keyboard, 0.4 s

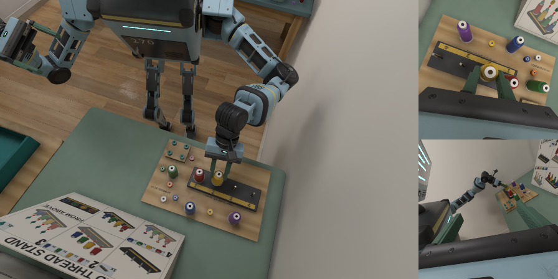R -459 463 523, 93 11 -34, -36 36 -86, 110. L 68 668 224, -10 85 -52, -98 0 19, 33. Base. Camera 778, 5 88 47, 100 -6 0

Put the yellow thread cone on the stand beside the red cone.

L> f25 x33
